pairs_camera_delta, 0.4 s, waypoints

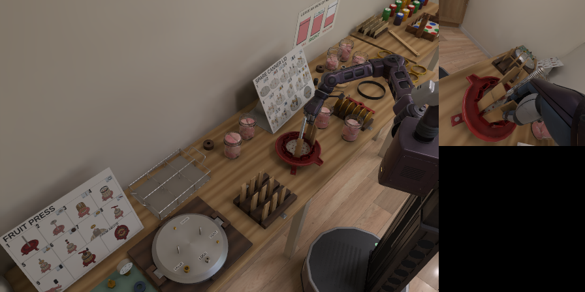R 419 -110 1675, -3 69 72, -67 52 -53, 4, tips 12 30 105, 20 47 106, 5 46 106, -8 34 51, -18 34 46. Base. Camera 1331, 0 -68 -74

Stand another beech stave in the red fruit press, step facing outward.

position x=-3 y=+9 z=+2 rotation rx=+2.4 ry=+0.7 rz=-0.7 grip=-4 thumb thumb_x=+2 thumb_y=+7 thumb_z=-2 index index_x=-1 index_y=-2 index_z=-1 middle middle_x=+0 middle_y=-4 middle_z=-2 ring ring_x=+0 ring_y=+0 ring_z=+0 little little_x=+0 little_y=+0 little_z=+0 | base forward=+0 left=+0 turn_left=+0.0
